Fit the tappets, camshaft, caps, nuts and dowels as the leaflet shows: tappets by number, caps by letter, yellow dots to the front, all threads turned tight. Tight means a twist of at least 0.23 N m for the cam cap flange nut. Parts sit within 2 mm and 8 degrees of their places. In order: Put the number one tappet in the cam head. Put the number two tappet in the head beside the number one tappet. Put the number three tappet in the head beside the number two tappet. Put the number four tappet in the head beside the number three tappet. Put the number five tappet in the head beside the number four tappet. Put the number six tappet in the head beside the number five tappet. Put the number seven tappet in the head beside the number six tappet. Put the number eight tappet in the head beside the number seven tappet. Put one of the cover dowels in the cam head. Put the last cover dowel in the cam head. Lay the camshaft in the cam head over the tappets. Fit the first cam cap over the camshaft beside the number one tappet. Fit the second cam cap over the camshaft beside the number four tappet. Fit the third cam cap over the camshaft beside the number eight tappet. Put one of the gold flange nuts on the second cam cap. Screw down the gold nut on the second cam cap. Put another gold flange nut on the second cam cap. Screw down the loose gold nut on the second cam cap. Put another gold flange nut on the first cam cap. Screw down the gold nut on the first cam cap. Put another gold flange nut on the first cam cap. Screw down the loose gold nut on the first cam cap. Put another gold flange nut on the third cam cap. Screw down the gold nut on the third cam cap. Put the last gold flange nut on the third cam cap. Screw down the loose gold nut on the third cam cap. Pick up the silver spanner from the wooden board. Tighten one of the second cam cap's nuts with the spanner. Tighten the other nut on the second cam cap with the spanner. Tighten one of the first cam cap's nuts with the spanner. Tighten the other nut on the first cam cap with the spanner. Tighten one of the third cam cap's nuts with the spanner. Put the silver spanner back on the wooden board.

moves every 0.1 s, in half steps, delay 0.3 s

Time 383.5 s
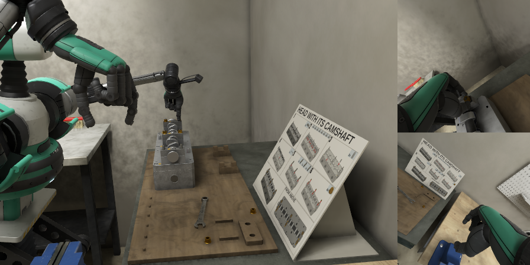C514 R463530397500600500600500507030t515516625i515578626m506544574r490540566l478539559e400543352 L476582626500600505504505400003t515466625i516439625m506456574r490460566l479461560e393547607

L497500500499620498500t501488496m500500497r500500497l501499497
L499500498499618498500m500500497r500500497
L500500500500614497500m500500497l500500498e442510494
L500498500500610497500t500490497i501511497m500500497r500500497l500500498
